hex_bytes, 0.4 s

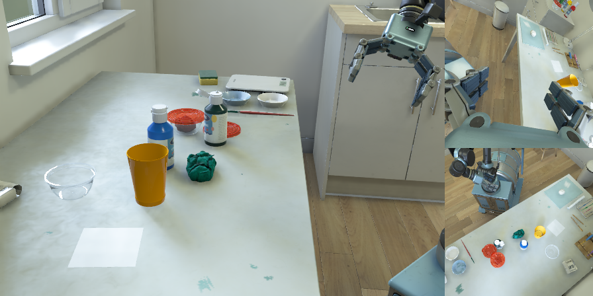R 321 265 847, -41 64 -65, -91 -27 31, 120. Camera 498, 1 43 91, 100 -2 0

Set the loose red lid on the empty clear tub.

518AA77CC7807C193B004
